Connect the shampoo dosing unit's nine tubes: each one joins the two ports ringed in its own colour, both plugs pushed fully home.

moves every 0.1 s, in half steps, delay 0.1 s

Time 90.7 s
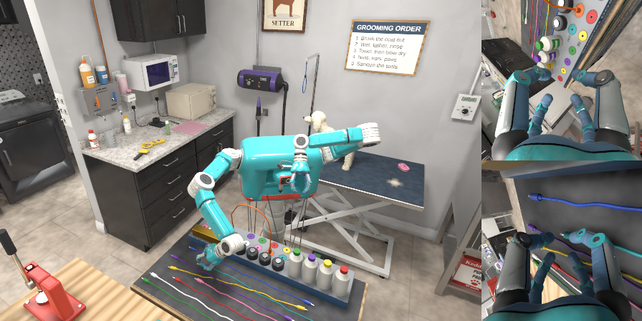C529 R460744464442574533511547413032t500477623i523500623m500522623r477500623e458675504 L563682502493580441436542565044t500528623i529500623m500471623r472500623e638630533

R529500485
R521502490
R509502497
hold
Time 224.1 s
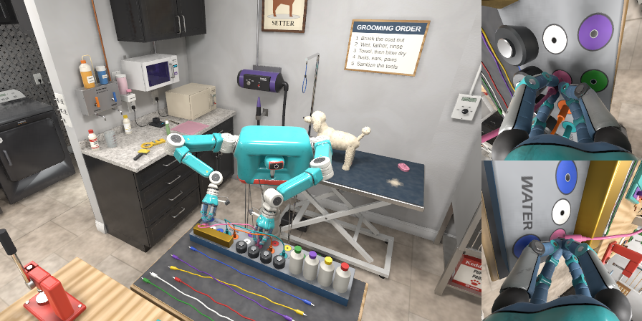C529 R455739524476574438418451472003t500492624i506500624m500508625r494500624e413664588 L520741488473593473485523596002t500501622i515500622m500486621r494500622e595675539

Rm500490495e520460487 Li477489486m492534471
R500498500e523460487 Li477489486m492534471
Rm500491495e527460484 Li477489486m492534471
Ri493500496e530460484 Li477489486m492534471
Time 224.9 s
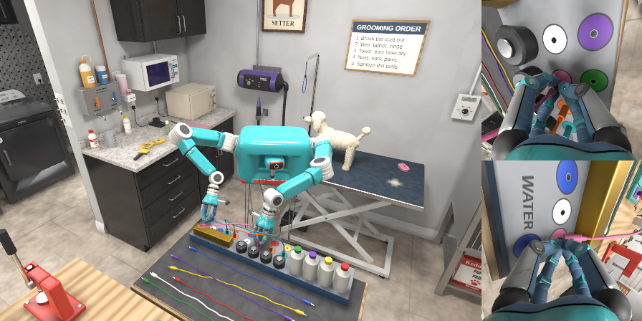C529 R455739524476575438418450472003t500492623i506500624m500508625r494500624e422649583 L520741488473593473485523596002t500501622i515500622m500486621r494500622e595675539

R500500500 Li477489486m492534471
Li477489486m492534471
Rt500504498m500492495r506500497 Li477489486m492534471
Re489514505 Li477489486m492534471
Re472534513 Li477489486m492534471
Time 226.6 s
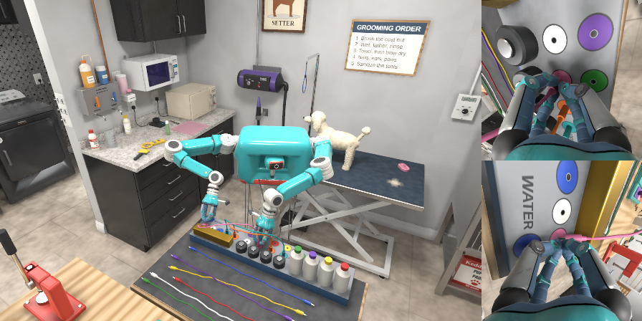C529 R455739524476575438418450472003t500492623i506500623m500508624r494500623e408679592 L520741488473593473485523596002t500501622i515500622m500486621r494500622e595675539

Re492548512 Li477489486m492534471e496498502
Re495550511 Li477489486m492534471
Ri495500497e499552509 Li477489486m492534471
Rt500504498e497552512 Li477489486m492534471
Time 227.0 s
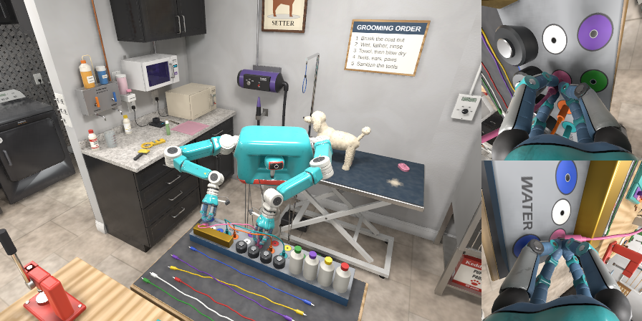C529 R455739524476575438418451472003t500492623i506500623m500508624r494500623e407690595 L520741488473593474485523596002t500501622i515500622m500486621r494500622e595674539

R498498499e499536509 Li477489486m492534471
Re501516503 Li477489486m492534471
Li477489486m492534471
Li477489486m492534471
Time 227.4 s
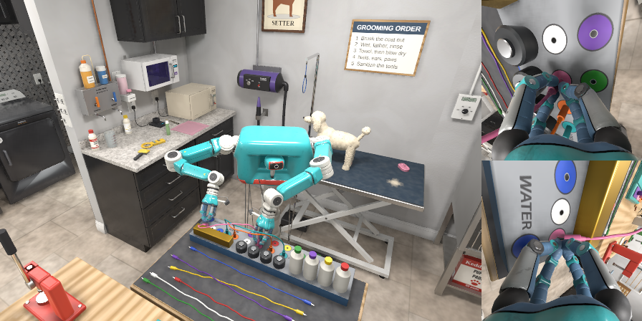C529 R455739524476575438418451472003t500492623i506500623m500508624r494500623e406695596 L520741488473593473485523596002t500501622i515500622m500486621r494500622e595674539

Rm500493496 Li477489486m492534471
Rt500503498r504500497 Li477489486m492534471
R502488504t500498499i501500498m500500498r498500499 L501504503i477489486m492534471
R505478511t500487500i515500500m500513500r485500501 L501498503i477489486m492534471
R508468517t500479500i524500500m500523500r475500501 L500488500i477489486m492534471
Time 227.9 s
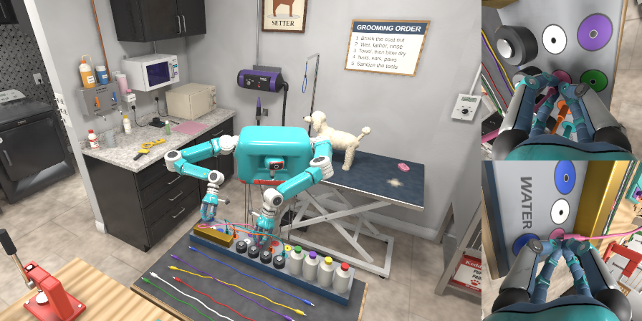C529 R455737525476575438418451472008t500488622i509500622m500510623r491500623e406694596 L520741488473593474485523596002t500501622i515500622m500486621r494500622e595674539

R512464522i523500501m500522500 L499476502i477489486m492534471
R512466525t500489500m500515500r485500500 L501466503495502497500i477489486m492534470
R512474525i507500500m500506499 L501462503491504496500i477489486m492534471
R510482521i502500500r498500500 L501460506487506491500t500478483i478489487m492532474r531500473
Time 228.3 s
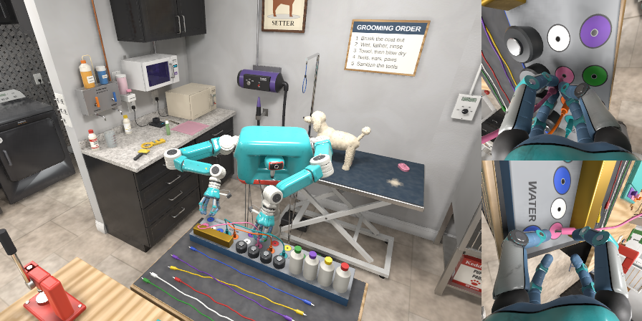C529 R458731529477575438418451472047t500470623i530500623m500530623r470500624e406690596 L520735488475592471487526596002t500501622i515500622m500486621r494500622e595670539

R507488514 L502452504482508488500t500483488i483491491m492525482r525500481
R505492511t500501500i499500500m500499500r501500499 L503442507475512484500i483491491m492526482
L503436509472514481500i483491491m493529478
Rr501500500 L504428512471514479500i482491490m493529478
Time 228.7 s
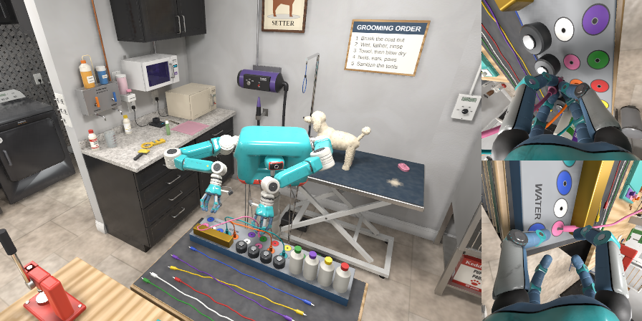C529 R459729531476575438418451472046t500471623i530500623m500530623r470500623e406690596 L521723489482589457499543590003t500502622i516500622m500486621r493500623e595659542

Rr501500500 L507422512469514477500i482491490m493529478
Ri499500500m500499500 L506412513469512477500i482491490m493529478
L506404513468512476500i482491490m493529478
Rr501500500 L507396514469512475500i482491490m493529478
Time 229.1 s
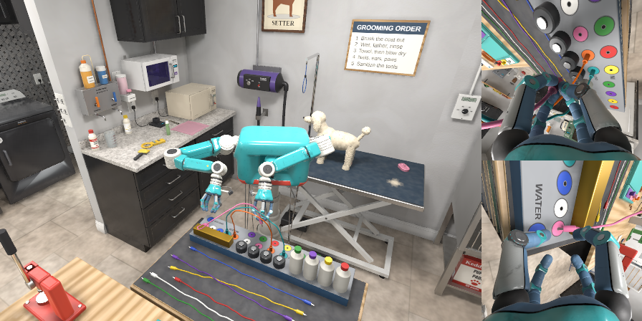C529 R459729531476575438418451472045t500471623i529500623m500529623r471500623e406690596 L522705491492578438517562576003t500502622i516500622m500486621r493500623e593645548

L511388517469510475500i482491490m493529478
L511384519469510475500i475500484m500524485
L511384519470508473500
L511386519470508473500
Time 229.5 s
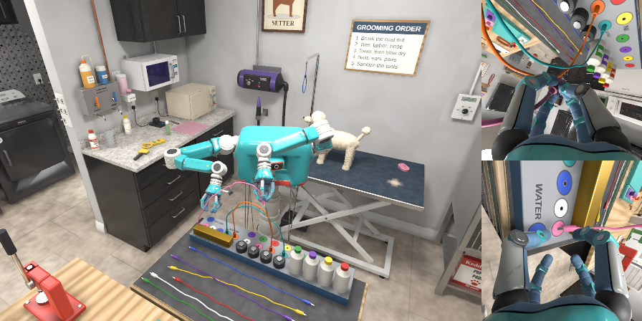C529 R459729531476575438418451472044t500471623i529500623m500529623r471500623e406690596 L525679494500562422536573558003t500502622i515500622m500486622r493500623e593632557

L513388520470506473500i476500485
L514390519469504475500
L513388520467504474500e498454551
L513390520468504472500e498456551
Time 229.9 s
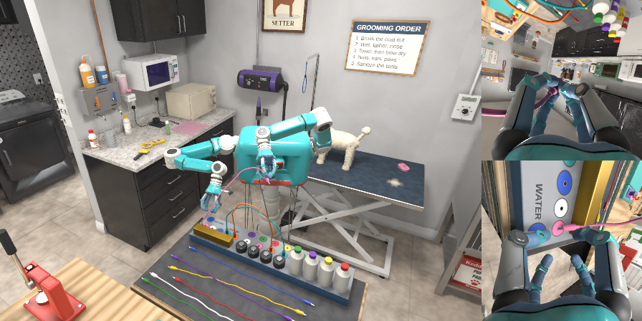C529 R459729531476575438418451472044t500471623i529500623m500529623r471500623e406690596 L528655497507541409554575538003t500502622i515500622m500485622r493500623e593621568

L515390522470502473500
L515392522470500473500
L516392520468498472500
L516392520468498472500
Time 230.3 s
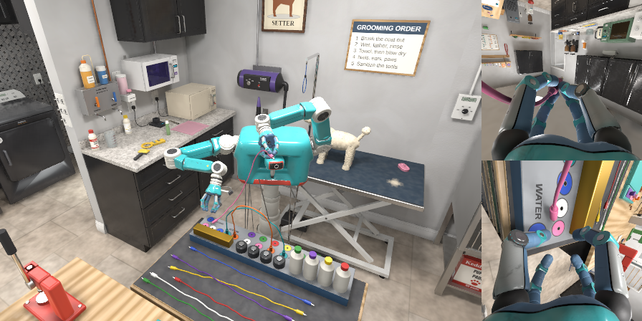C529 R459729531476575438418451472044t500471623i529500623m500529623r471500623e406690596 L531630501512516402570569520003t500502622i515500622m500485622r493500623e593614578

L515394522469498475500i476500484
L515392522469496475500
L516392520469494475500t500482487i475500484m500525484r526500480
L517392521467492474500i475500483m500526483r527500479e508490517
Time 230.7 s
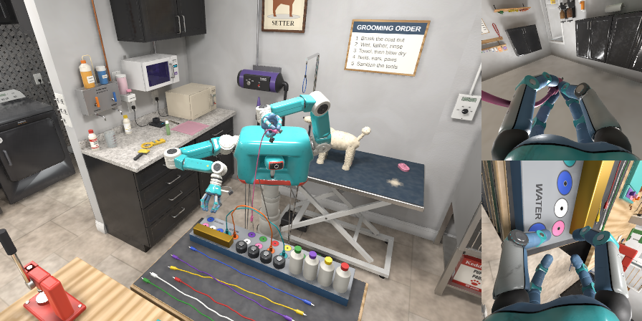C529 R459729531476575438418451472044t500471623i529500623m500529623r471500623e406690596 L535606505516490402582557507003t500502622i515500622m500485622r493500623e593609586

R502496501 L517392521467492474500t500479484i472500480m500529480r529500475e508492513
R512488500503494499500 L517394521469490475500t500477482i469500477m500531477r532500472
R526476500505488496500 L516396523469490475500t500476480i468500475m500533475r533500470
R543460500507482493500 L515402522468488476500t500477481
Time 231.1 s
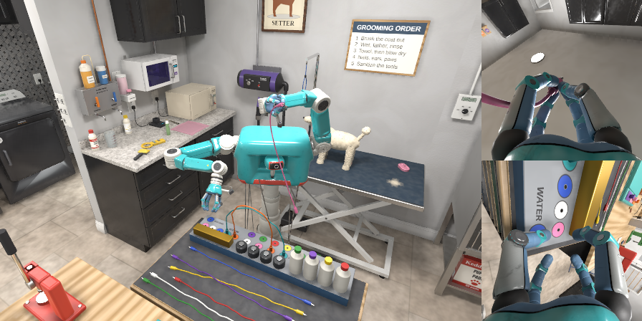C529 R462727531480576439418453467044t500471623i529500623m500529623r471500623e407689594 L538582509517463409592540501002t500501622i515500622m500485622r493500623e594607590

R559448498511474491500 L515410517467486478500
R570440498512468489500 L513422513468486479500
R575436499515466488500 L511430512468486479500
R578434498515466488500 L510438514468486479500
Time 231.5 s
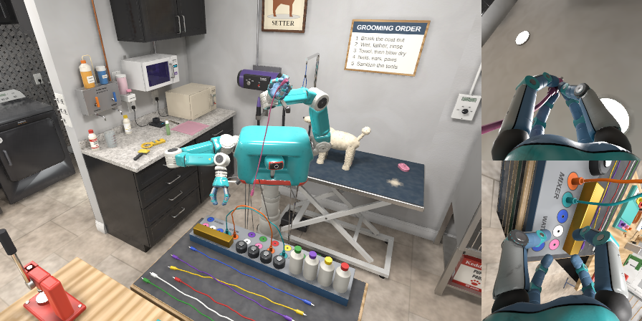C529 R477715531500583444425463446044t500471623i529500623m500529623r471500623e411684586 L541564512518439423597524503002t500501622i514500622m500485622r493500623e592607592

R580432498515464488500 L508444513472486481500
R578434498515464488500 L509454511474486485500i469500476
R578434498514466490500 L508460510477486487500
R579434497514464490500 L506466506482490491500
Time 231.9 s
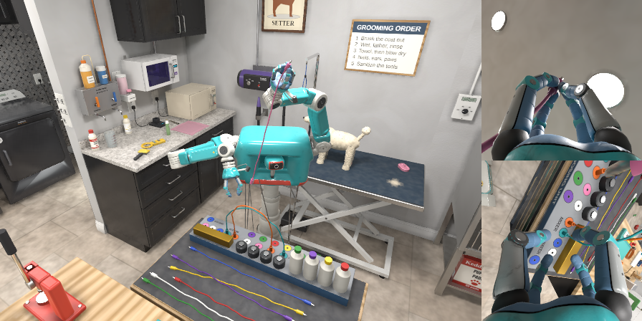C529 R495701530521588457440477424044t500471623i529500623m500529623r471500623e420680574 L543553515517423439599513510002t500501622i514500622m500485622r493500623e590608592

R579434497511466491500 L504474505487492494500
R579434500502476497500 L504486505492496497500
R581434501492490502500
R583436502484508506500 L502496504
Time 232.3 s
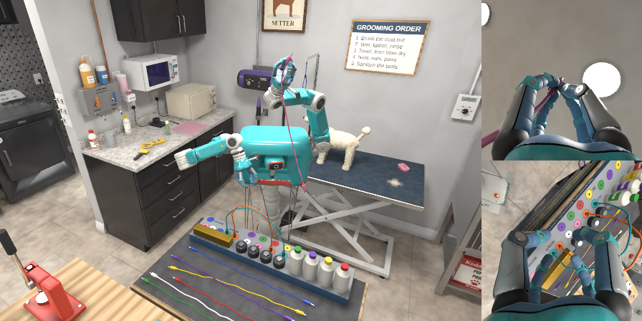C529 R513687530531588464454480413044t500471623i529500623m500529623r471500623e434672563 L543550515516419444599511513002t500501622i514500622m500485622r493500623e589609591

R580438502479524510500
R571442501481528511500
R564448501485526509500e580420491
R551458502486520507500e561422506
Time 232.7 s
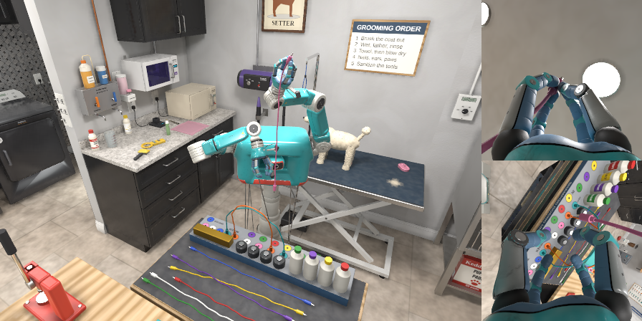C529 R529675529515584448442465427044t500471623i529500623m500529623r471500623e453656557 L544550515516419444599511513002t500501622i514500622m500485622r493500623e589609591

R541466503487516506500e552440508
R532474502492512504500e542460506
R523480501496508502500e529470507
R512488500497504501500
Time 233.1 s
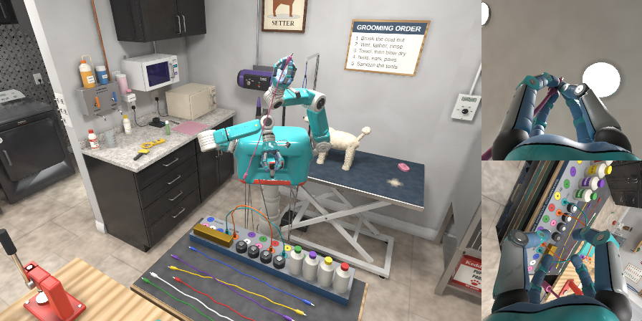C529 R536669529507581441436458435044t500471623i529500623m500529623r471500623e463645559 L544550515516419444599511513002t500501622i514500622m500485622r493500623e589609591

hold
hold
hold
hold
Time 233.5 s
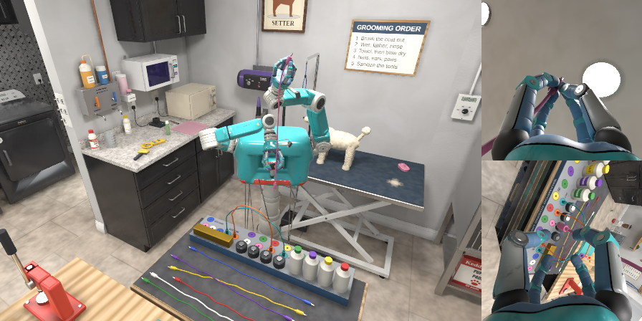C529 R536668529507580441436458436044t500471623i529500623m500529623r471500623e463645559 L543550515516419444599511513002t500501622i514500622m500485622r493500623e589609591

hold
hold
hold
hold
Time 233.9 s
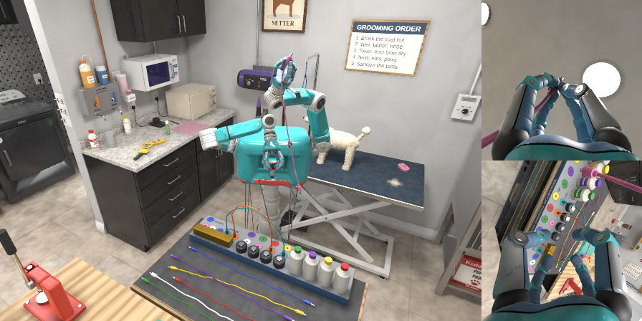C529 R536668529507580441436458436044t500471623i529500623m500529623r471500623e463645559 L544550515516419444599511513002t500501622i514500622m500485622r493500623e589609591

hold
hold
hold
hold
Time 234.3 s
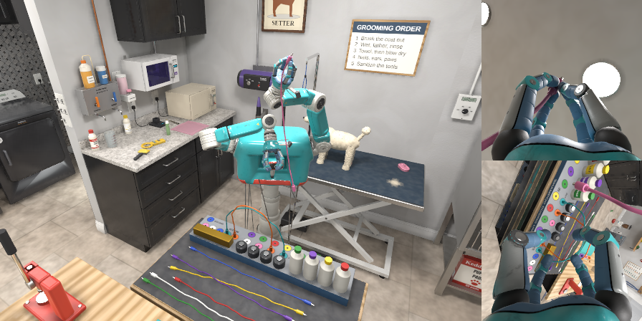C529 R536668529507580441436458436044t500471623i529500623m500529623r471500623e463645559 L544550515516419444599511513002t500501622i514500622m500485622r493500623e589609591

hold
hold
hold
hold
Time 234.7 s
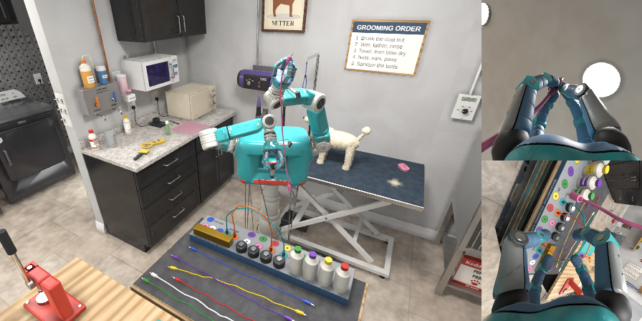C529 R536668529507580441436458436044t500471623i529500623m500529623r471500623e463645559 L544550515516419444599511513002t500501622i514500622m500485622r493500623e589609591

hold
hold
hold
hold
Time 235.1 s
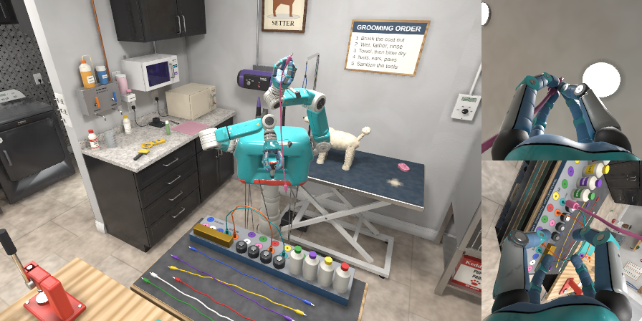C529 R536668529507580441436458436044t500471623i529500623m500529623r471500623e463645559 L544550515516419444599511513002t500501622i514500622m500485622r493500623e589609591

hold
hold
hold
hold
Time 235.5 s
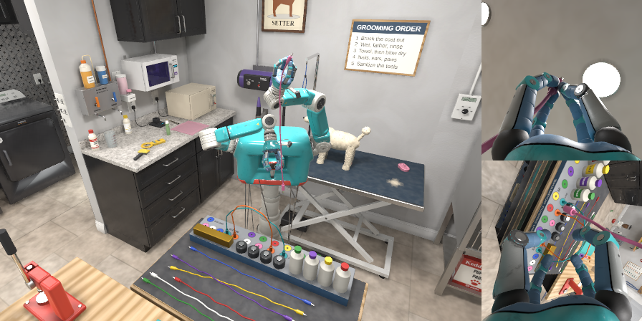C529 R536668529507580441436458436044t500471623i529500623m500529623r471500623e463645559 L544550515516419444599511513002t500501622i514500622m500485622r493500623e589609591

R501494517e500480512
R504492534e498466521
R505486551e502468518
R505486565e506472516
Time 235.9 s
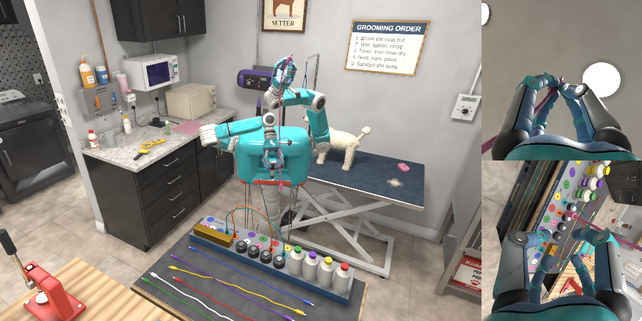C529 R537667535507580441436458436044t500471623i529500623m500529623r471500623e463639562 L544550515516419444599511513002t500501622i514500622m500485622r493500623e589609591

R505484568e506458528
R505486561e506458530
R505486554
R504490545
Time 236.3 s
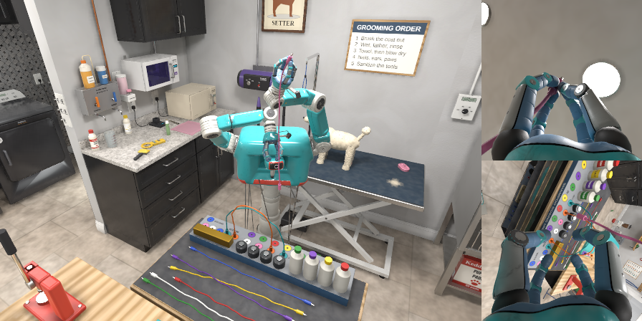C529 R538664549507580440436458436044t500471623i529500623m500529623r471500623e464632568 L544550515516419444599511513002t500501622i514500622m500485622r493500623e589609591

R502492533
R502494523
R501496513
R501496506
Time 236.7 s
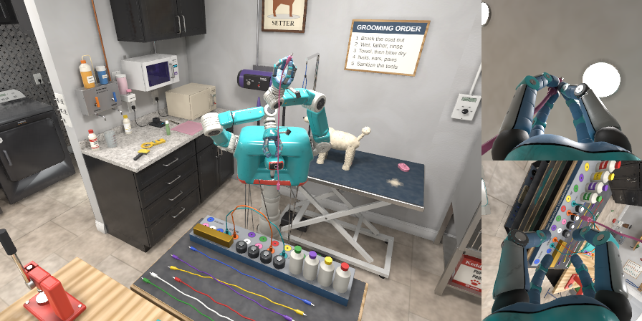C529 R538663554507580441436458436044t500471623i529500623m500529623r471500623e465630569 L544550515516419444599511513002t500501622i514500622m500485622r493500623e589609591

hold
hold
hold
hold
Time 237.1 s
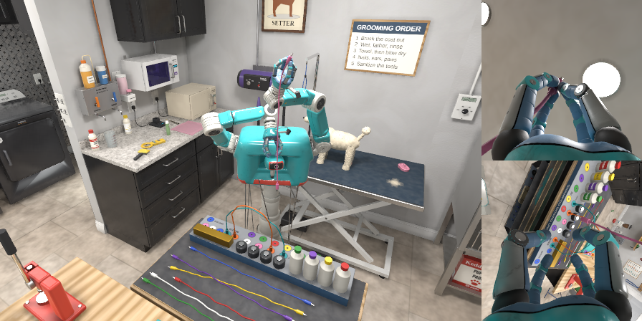C529 R538663554507580441436458436044t500471623i529500623m500529623r471500623e465630569 L544550515516419444599511513002t500501622i514500622m500485622r493500623e589609591

hold
R500498500
R499500487
R497502472
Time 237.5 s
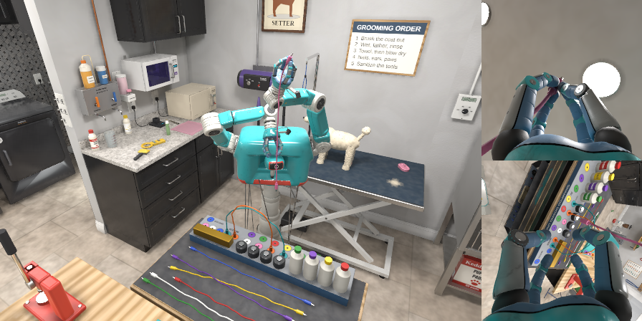C529 R538664553507580441436458436044t500471623i529500623m500529623r471500623e465630568 L544550515516419444599511513002t500501622i514500622m500485622r493500623e589609591

R493504452
R492506440
R492506435
R494504441
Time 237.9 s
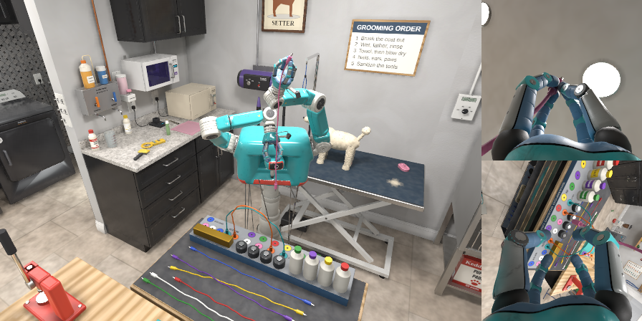C529 R537665540507580441436458436044t500471623i529500623m500529623r471500623e462635565 L543550515516419444599511513002t500501622i514500622m500485622r493500623e589609591

R494504451
R495502461
R496502469
R497500479
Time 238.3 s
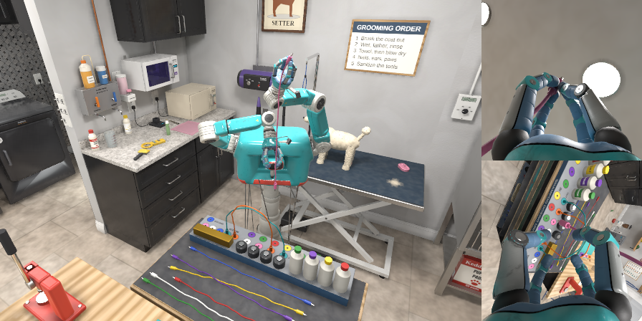C529 R535666530507580441436458436044t500471623i529500623m500529623r471500623e461638563 L543550515516419444599511513002t500501622i514500622m500485622r493500623e589609591

hold
R500498500
hold
hold
hold
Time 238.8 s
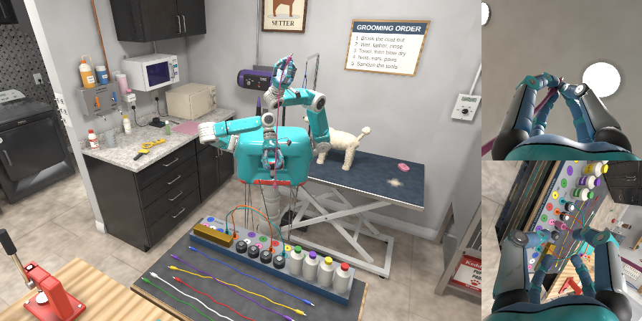C529 R535667529507580441436458436044t500471623i529500623m500529623r471500623e461639563 L544550515516419444599511513002t500501622i514500622m500485622r493500623e589609591

hold
hold
R501514498
R501532491
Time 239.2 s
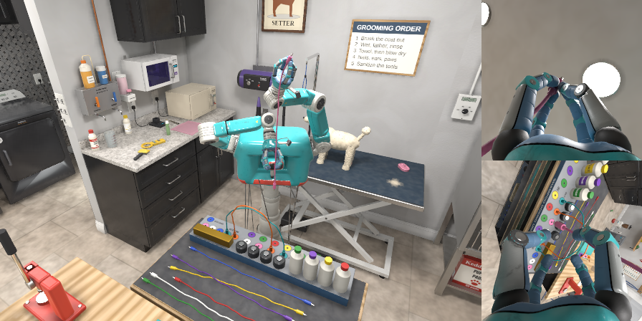C529 R535667529507580441436458436044t500471623i529500623m500529623r471500623e461639563 L544550515516419444599511513002t500501622i514500622m500485622r493500623e589609591

R502548482
R505554477e500524486
R504550476
R504538476
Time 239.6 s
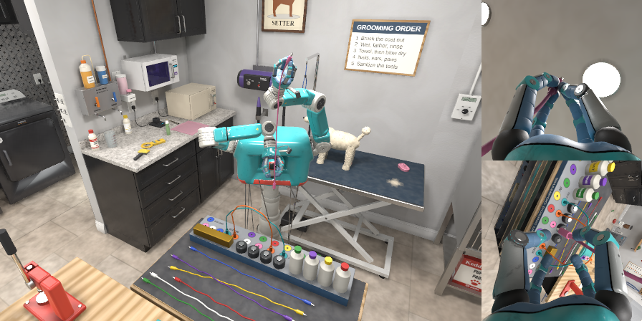C529 R536678525507580441436458436044t500471623i529500623m500529623r471500623e461645560 L543550515516419444599511513002t500501622i514500622m500485622r493500623e589609591

R503524478
R502514482
hold
hold
